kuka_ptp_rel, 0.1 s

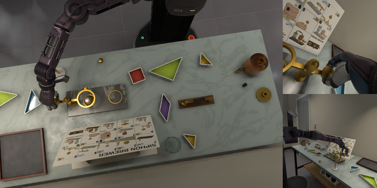R joints 98 72 -113 51 111 -43 -14, 518 -583 124, 1 0 -100, 98 -22 1, 27, tips 13 20 104, 20 59 105, 5 60 105, -9 35 47, -18 35 43. Torso joints 629. Base. Camera 684 -191 1266, -18 0 -98, -1 100 0

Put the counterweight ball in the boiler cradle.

GRIP(29.3)
SET_thumb({thumb_x 0.0, thumb_y -1.3, thumb_z 0.0})
SET_index({index_x 0.0, index_y 3.1, index_z 0.0})
SET_middle({middle_x 0.0, middle_y 3.0, middle_z -0.1})
